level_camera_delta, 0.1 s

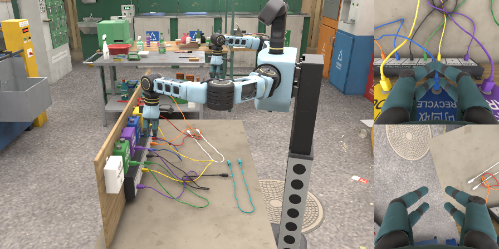R 163 540 1910, -2 100 1, -32 0 -95, 30, tips 18 -23 131, 19 24 131, -19 23 131, -19 -24 131. L -158 590 1251, -8 100 0, -4 0 -100, 0, tips 19 2 129, 19 -7 131, -19 -11 131, -19 11 130. Base. Camera 1657, -1 40 92, 100 1 0

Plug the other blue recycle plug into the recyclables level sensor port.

R499501500500500500501i500500500m500500500r500500500 L490501501500500500500t500467471i500546450m500547451r500452452 B500500500
